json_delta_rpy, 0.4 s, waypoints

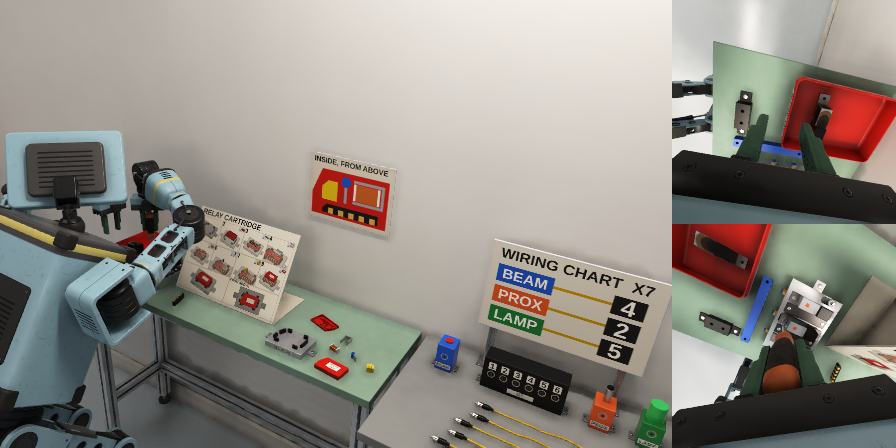R 480 77 185, -1 0 -100, 63 -77 0, 29. L 464 269 131, 0 0 -100, 100 0 0, 40. Base. Camera -694 -1318 979, 81 44 -40, 50 -86 6

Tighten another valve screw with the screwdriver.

{"right": {"position": {"x": -0.2, "y": 0.1, "z": -7.2}, "rotation": {"roll": 0.3, "pitch": -0.1, "yaw": -36.5}, "grip": 0.00}, "left": {"position": {"x": -0.1, "y": -0.2, "z": 0.4}, "rotation": {"roll": -0.7, "pitch": 0.2, "yaw": 0.5}}, "base": {"forward": 0.0, "left": -0.1, "turn_left": 0.0}}
